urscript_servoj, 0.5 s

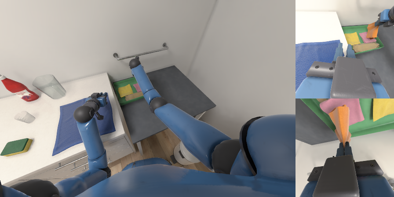R joints -17 54 55 -19 -80 -164, 800 -66 933, 55 -16 -82, 5 99 -16, 6. L joints 2 4 139 9 -81 -6, 557 197 999, 88 -13 -47, -14 -99 0, 16. Torso joints 569. Base. Head -10 52. Camera 104 -13 1488, 60 -11 -79, -17 -98 0
servoj([-0.3005, 0.9381, 0.9650, -0.3246, -1.3897, -2.8640]) # right
rq_move(238) # right
servoj([0.0330, 0.0654, 2.4271, 0.1580, -1.4159, -0.1068]) # left
rq_move(212) # left
set_torso([0.569])
set_base([0.000, 0.000, 0.0000])
set_head([-0.1758, 0.9092])

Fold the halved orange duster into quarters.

servoj([-0.3623, 0.9357, 0.8986, -0.3922, -1.3237, -2.8228]) # right
rq_move(236) # right
